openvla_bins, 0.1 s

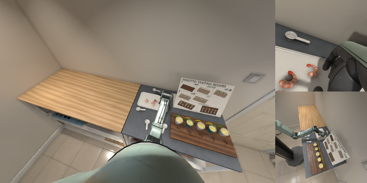R 248 92 925, -11 62 77, 61 -57 55, 28, tips 22 23 129, 22 89 130, 7 53 90, -13 48 79. Base. Camera 787, 0 -68 -73

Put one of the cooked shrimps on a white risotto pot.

129 124 135 129 126 126 62 128 128 128 128 128 128 128 128 128 128 128 128 128 128 128
